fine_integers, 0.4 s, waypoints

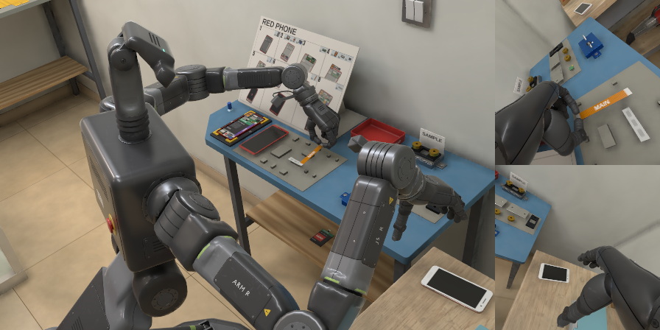R 430 -426 247, 0 0 -100, 100 0 0, 96, tips 15 -12 123, 21 106 124, 4 106 125, -13 107 122, -28 104 102. L 569 131 37, 1 0 -100, -31 95 -1, 2, tips 18 -34 106, 19 -57 108, 6 -44 66, -10 -41 59, -21 -41 54. Base. Camera -128 -988 993, 30 74 -60, 88 -45 -12
43038,-42618,24663,-22185,-22187,-3,9600,1494,-1203,12306,2111,10564,12424,395,10632,12533,-1255,10667,12163,-2815,10435,10223,56882,13135,3665,-4843,30986,-79,156,1755,-3403,10633,1873,-5681,10810,643,-4438,6631,-1024,-4123,5949,-2133,-4080,5380,0,0,0

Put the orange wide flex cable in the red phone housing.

43003,-42537,24708,-22199,-22201,20,9600,1492,-1200,12307,2112,10562,12425,393,10631,12533,-1256,10666,12164,-2816,10434,10224,52401,28218,4144,-4569,31067,-537,35,1757,-3794,10433,1941,-5280,10606,643,-4446,6632,-960,-4094,6006,-2082,-4071,5374,-8,5,-2
